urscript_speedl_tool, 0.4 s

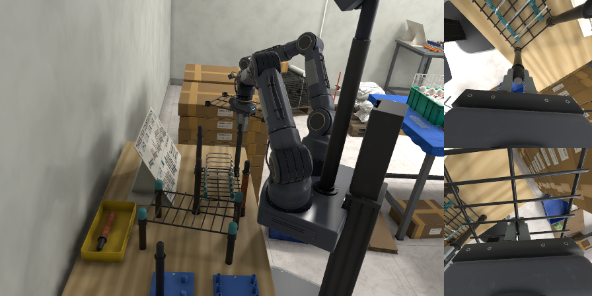R 158 655 1729, 0 100 0, 47 0 88, 6. L 138 663 1509, 0 100 0, -72 0 69, 20. Base. Camera 910, 4 45 89, 100 -8 0

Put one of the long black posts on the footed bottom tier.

speedl(in_tool([0.000, 0.000, 0.000, 0.00, 0.00, 0.00]), a=5) # right
rq_move(255) # right
speedl(in_tool([0.000, 0.000, 0.023, 0.00, 0.00, 0.00]), a=5) # left
rq_move(254) # left
set_base([0.000, 0.000, 0.000])
